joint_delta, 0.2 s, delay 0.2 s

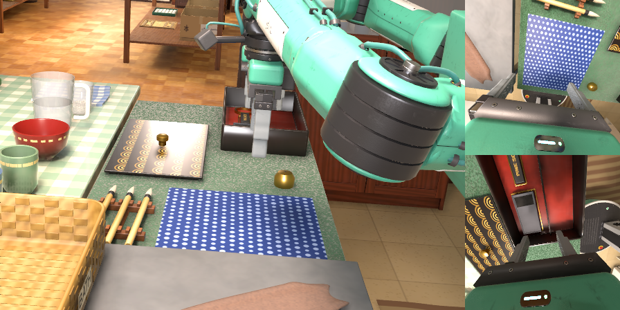R joints 108 70 -102 123 98 -91 143, 462 -336 824, -1 0 -100, -100 0 1, 58. L joints 102 38 -83 113 104 -99 78, 493 124 903, 0 -1 -100, 0 -100 1, 110. Torso joints 419. Base. Camera 550 1092 1229, -2 -94 -35, -100 -1 8

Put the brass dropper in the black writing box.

R505380501551524538664500 L501500501499502499500500 T498 B500500500
